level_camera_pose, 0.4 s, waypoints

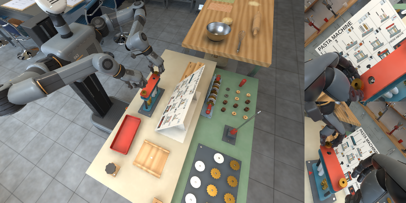R -113 563 456, 0 100 0, 98 1 19, 39, tips 17 19 123, 26 75 125, 6 75 124, -13 40 66. L -7 640 621, -1 100 0, -90 0 43, 21, tips 16 -26 124, 25 -65 124, 6 -62 124, -13 -42 57. Base. Camera 857, -4 85 53, 100 5 0
R472641364500600500598501519039t500500500i500500500m500500500r500500500 L498660405499600500410500543021t500500500i500500500m500500500r500500500 B500500500

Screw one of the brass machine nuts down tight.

R476649366499600500581500558040 L498660405499600500410500543006t501491498i500504499m500504499r500501501
